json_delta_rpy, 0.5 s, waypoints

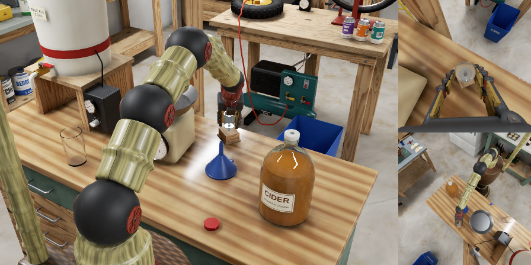R 880 202 82, 40 26 -88, 55 -83 0, 49. Base. Camera -379 -494 974, 70 46 -55, 54 -84 -2

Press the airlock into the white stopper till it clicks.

{"arm": {"position": {"x": -24.5, "y": -8.9, "z": 70.8}, "rotation": {"roll": 0.1, "pitch": 0.0, "yaw": 0.0}, "grip": 0.24}}
